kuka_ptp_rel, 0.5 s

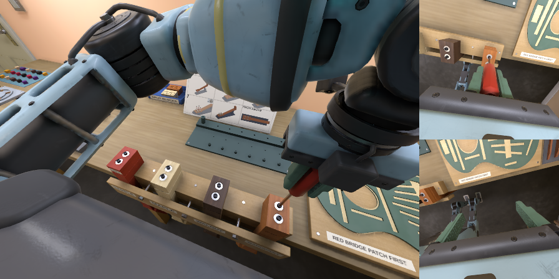R joints 39 114 23 126 131 -102 43, 290 -365 302, 0 0 -100, 0 -100 0, 110. L joints 130 0 -76 100 106 -101 -78, 341 -75 217, -1 0 -100, -4 -100 0, 26. Torso joints 406. Base. Head 20 48. Camera 187 27 449, 63 23 -74, 34 -94 0

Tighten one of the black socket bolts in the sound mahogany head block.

R: PTP_REL {A1 0.26, A2 0.12, A3 0.17, A4 -0.18, A5 0.24, A6 -0.21, A7 -0.04}
L: PTP_REL {A1 -1.98, A2 -0.24, A3 2.29, A4 0.23, A5 -1.78, A6 -2.43, A7 -55.93}
L: GRIP(0.0)
SET_torso({t1 -1.7})
